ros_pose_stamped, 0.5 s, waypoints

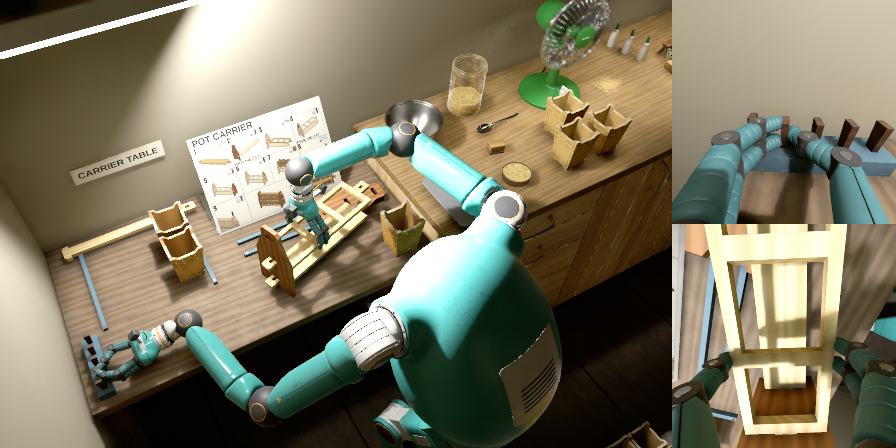R 487 68 125, 1 -3 -100, -99 -11 0, 106, tips 0 -63 145, 12 59 147, -12 59 147. L 552 687 45, 25 95 -16, 97 -26 0, 2, tips 0 11 145, 12 -8 146, -12 -9 147. Base. Camera -416 754 1443, 49 -44 -75, -68 -73 -2
right_pose: {position: {x: 0.4867, y: 0.0681, z: 0.1246}, orientation: {x: 0.744, y: -0.668, z: 0.013, w: 0.009}}
right_gripper: {position: 0.1055}
right_thumb: {thumb_x: 0.0000, thumb_y: -0.0635, thumb_z: 0.1454}
right_index: {index_x: 0.0115, index_y: 0.0593, index_z: 0.1468}
right_middle: {middle_x: -0.0115, middle_y: 0.0590, middle_z: 0.1467}
left_pose: {position: {x: 0.5515, y: 0.6867, z: 0.0452}, orientation: {x: -0.603, y: -0.466, z: -0.513, w: 0.394}}
left_gripper: {position: 0.0018}
left_thumb: {thumb_x: 0.0000, thumb_y: 0.0106, thumb_z: 0.1447}
left_index: {index_x: 0.0115, index_y: -0.0081, index_z: 0.1460}
left_middle: {middle_x: -0.0115, middle_y: -0.0085, middle_z: 0.1469}
base: {forward: 0.0000, left: 0.0000, turn_left: 0.000}

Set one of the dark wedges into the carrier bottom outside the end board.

right_pose: {position: {x: 0.4866, y: 0.0681, z: 0.1252}, orientation: {x: 0.744, y: -0.668, z: 0.013, w: 0.009}}
right_gripper: {position: 0.0905}
right_thumb: {thumb_x: 0.0000, thumb_y: -0.0273, thumb_z: 0.1448}
right_index: {index_x: 0.0115, index_y: 0.0284, index_z: 0.1468}
right_middle: {middle_x: -0.0115, middle_y: 0.0282, middle_z: 0.1467}
left_pose: {position: {x: 0.5523, y: 0.6860, z: 0.0602}, orientation: {x: -0.603, y: -0.466, z: -0.514, w: 0.394}}
left_gripper: {position: 0.0000}
left_thumb: {thumb_x: 0.0000, thumb_y: -0.0174, thumb_z: 0.1266}
left_index: {index_x: 0.0115, index_y: 0.0134, index_z: 0.1337}
left_middle: {middle_x: -0.0115, middle_y: 0.0169, middle_z: 0.1331}
base: {forward: 0.0001, left: 0.0002, turn_left: 0.000}
